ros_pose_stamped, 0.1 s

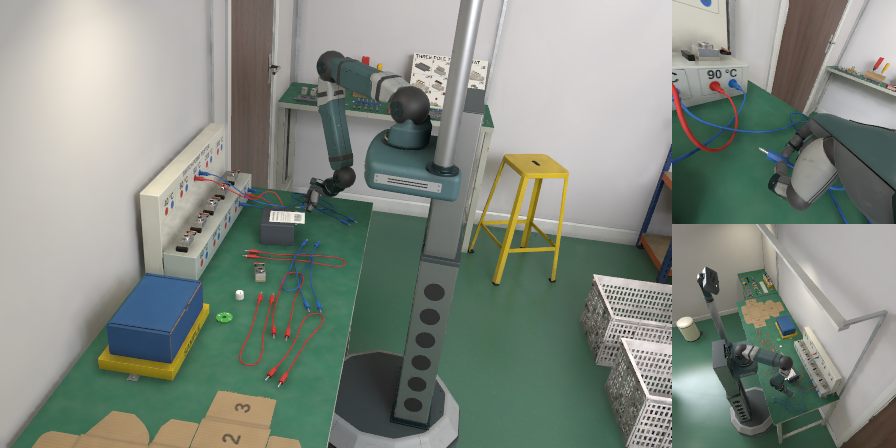R 390 -205 825, 40 17 -90, 39 -92 0, 1, tips 19 35 106, 19 57 108, 7 45 63. Base. Camera -49 1718 1824, 15 -87 -47, -97 -21 8
pose: {position: {x: 0.3900, y: -0.2049, z: 0.8246}, orientation: {x: -0.955, y: -0.194, z: -0.221, w: 0.045}}
gripper: {position: 0.0013}
thumb: {thumb_x: 0.0187, thumb_y: 0.0346, thumb_z: 0.1059}
index: {index_x: 0.0185, index_y: 0.0566, index_z: 0.1076}
middle: {middle_x: 0.0066, middle_y: 0.0452, middle_z: 0.0625}
base: {forward: 0.0000, left: 0.0000, turn_left: 0.000}

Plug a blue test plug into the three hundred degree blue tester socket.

pose: {position: {x: 0.3901, y: -0.2050, z: 0.8295}, orientation: {x: -0.955, y: -0.193, z: -0.219, w: 0.045}}
gripper: {position: 0.0000}
thumb: {thumb_x: 0.0196, thumb_y: 0.0417, thumb_z: 0.1028}
index: {index_x: 0.0200, index_y: 0.0492, index_z: 0.1031}
middle: {middle_x: 0.0067, middle_y: 0.0453, middle_z: 0.0624}
